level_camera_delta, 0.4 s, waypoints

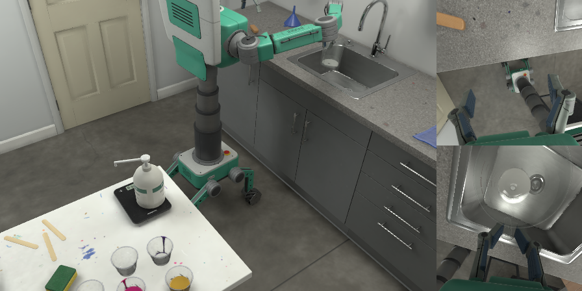R 606 1011 2124, -1 100 -1, 73 0 -69, 23. L 193 903 2351, 8 99 -9, 63 -12 -77, 116. Base. Camera 2040, 0 63 78, 100 -1 0

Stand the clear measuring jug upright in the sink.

R505602505501500499477 L500500500500501500500 B500500500
